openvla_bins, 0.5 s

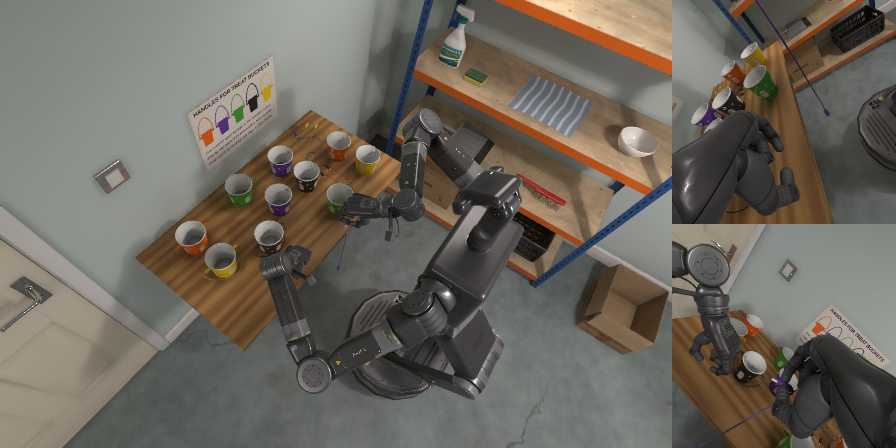R 30 -5 1165, -36 40 84, -89 -42 -18, 0, tips 18 36 106, 19 54 108, 6 45 62, -10 43 56, -22 42 51. L -113 151 1280, -2 53 85, -45 75 -48, 12, tips 17 -28 106, 17 -66 108, 7 -43 74, -10 -40 66, -21 -39 60. Base. Camera 2143, 7 -52 -85

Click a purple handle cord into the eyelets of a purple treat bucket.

125 125 132 127 128 128 1 128 128 128 128 128 128 128 128 128 128 128 128 128 128 128 125 125 131 127 128 128 31 128 128 128 128 128 128 128 128 128 128 128 128 128 128 128 214 86 128
